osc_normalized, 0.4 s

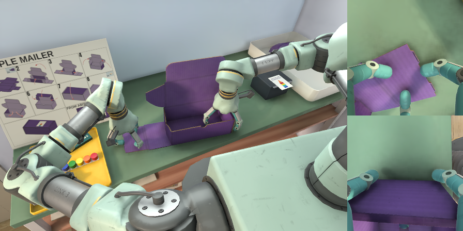R 465 -109 23, 9 -11 -99, -85 51 -13, 100, tips 0 -55 147, 49 28 147, -56 29 145. L 465 248 8, 0 -14 -99, 0 99 -14, 46, tips 0 34 133, 26 -15 132, -26 -15 132. Base. Camera -54 230 665, 66 -18 -73, -26 -97 0

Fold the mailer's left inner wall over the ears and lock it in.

[0.000, 0.002, 0.000, 0.000, 0.000, 0.000, -0.56, 0.000, 0.000, 0.000, -0.006, -0.003, 0.000, 0.031, -0.017, 0.017, -0.001, -0.024, 0.112, -0.249, -0.022, 0.003, 0.54, 0.000, -0.014, -0.009, 0.000, 0.000, 0.000, 0.000, 0.000, 0.000, 0.000, 0.000, 0.000]
